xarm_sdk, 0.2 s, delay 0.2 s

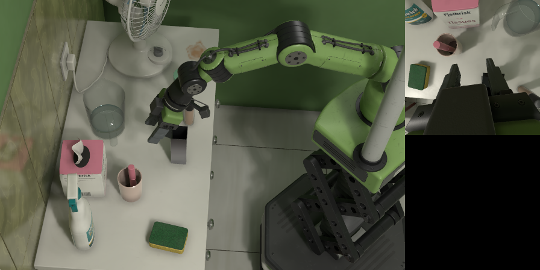R 381 526 187, 24 39 -89, 84 -54 -2, 50. Camera -458 1161 1661, 41 -40 -82, -66 -75 3
arm.set_servo_cartesian([381.0, 525.9, 187.5, -179.0, -27.3, 56.7])
arm.set_gripper_position(452)

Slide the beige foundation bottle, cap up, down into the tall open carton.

arm.set_servo_cartesian([412.4, 429.3, 185.5, -178.8, -16.5, 50.8])
